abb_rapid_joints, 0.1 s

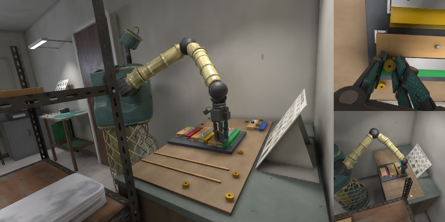R joints 117 -5 -51 100 64 -53 147, 675 -575 81, 1 1 -100, 68 73 1, 23. Torso joints 675. Camera 563 -1425 404, -17 97 -19, 98 15 -12
MoveAbsJ [117.2,-5.1,-50.6,99.8,64.2,-53.2,146.5], vmax, fine, tool0;
g_MoveTo 22.9;
Set_torso [674.5];

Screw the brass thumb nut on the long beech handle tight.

MoveAbsJ [116.4,-5.7,-51.7,99.8,64.7,-54.0,151.5], vmax, fine, tool0;
g_MoveTo 0.0;
